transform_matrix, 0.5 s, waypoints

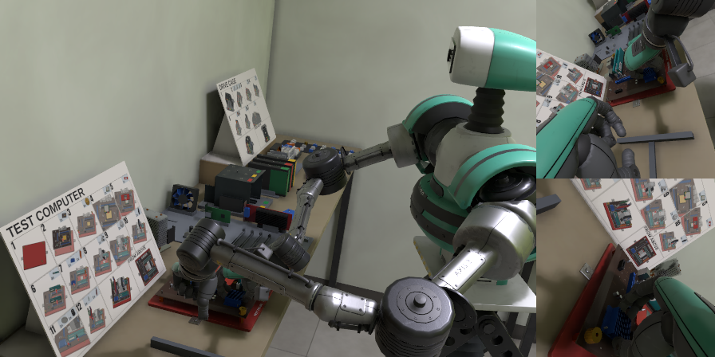R 471 -23 869, 2 -38 -92, 94 -30 14, 31, tips 12 25 124, 24 70 125, 5 70 123, -10 42 56, -22 37 54. L 523 194 968, 0 0 -100, -18 98 0, 8, tips 18 -30 107, 18 -64 108, 7 -44 74, -10 -41 66, -22 -39 60. Base. Camera 434 1057 1565, -1 -94 -35, -99 -3 10
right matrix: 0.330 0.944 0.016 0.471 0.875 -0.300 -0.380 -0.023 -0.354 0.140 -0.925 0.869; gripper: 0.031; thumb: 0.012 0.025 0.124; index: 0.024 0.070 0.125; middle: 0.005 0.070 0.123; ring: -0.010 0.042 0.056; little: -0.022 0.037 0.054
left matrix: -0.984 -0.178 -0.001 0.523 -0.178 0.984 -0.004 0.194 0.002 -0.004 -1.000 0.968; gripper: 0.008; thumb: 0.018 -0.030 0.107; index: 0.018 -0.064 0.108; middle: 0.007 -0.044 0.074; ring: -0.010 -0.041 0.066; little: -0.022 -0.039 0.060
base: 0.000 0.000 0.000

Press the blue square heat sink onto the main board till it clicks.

right matrix: 0.329 0.944 0.002 0.471 0.877 -0.304 -0.372 -0.025 -0.351 0.124 -0.928 0.869; gripper: 0.015; thumb: 0.018 0.055 0.112; index: 0.021 0.054 0.120; middle: 0.006 0.063 0.122; little: -0.020 0.038 0.054
left matrix: -0.982 -0.189 -0.009 0.526 -0.189 0.982 0.001 0.195 0.009 0.003 -1.000 0.967; thumb: 0.018 -0.030 0.106; little: -0.021 -0.039 0.059
